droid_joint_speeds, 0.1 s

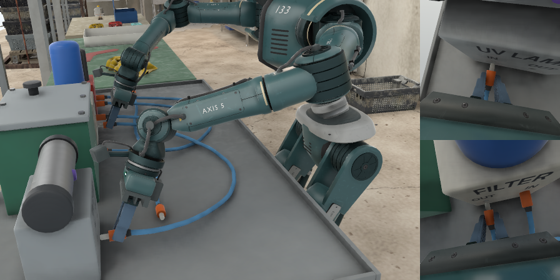R joints 93 32 -112 89 -112 58 -113, 589 -158 55, 44 0 -90, 0 -100 0, 18. L joints 88 60 -104 78 70 -54 26, 593 451 55, 43 17 -88, 0 -98 -19, 18. Torso joints 379. Base. Camera 579 1173 518, -20 -90 -38, -97 24 -4

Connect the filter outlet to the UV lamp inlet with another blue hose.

[-0.02, -0.08, 0.03, -0.25, 0.06, -0.07, -0.15, 1.00, -0.03, -0.15, 0.05, -0.24, 0.06, 0.06, -0.12, 1.00, -0.010, 0.000, 0.000, 0.00]
